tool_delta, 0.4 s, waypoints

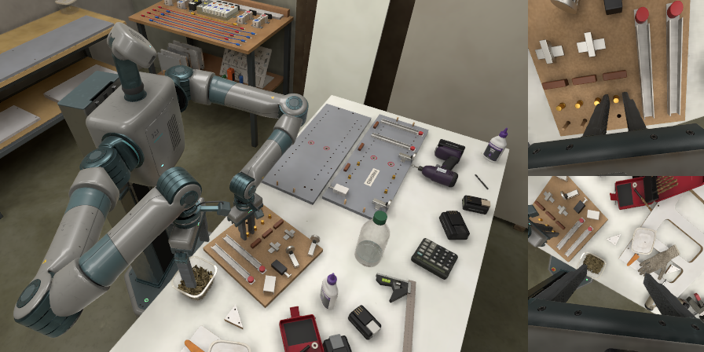R -180 807 507, 0 100 0, -13 0 -99, 122. L -83 1138 825, 0 100 0, -71 0 -71, 28. Base. Camera 1971, -1 71 70, 100 2 0

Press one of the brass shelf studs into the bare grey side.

R500500500500500500500 L500501497500500499472 B500500500
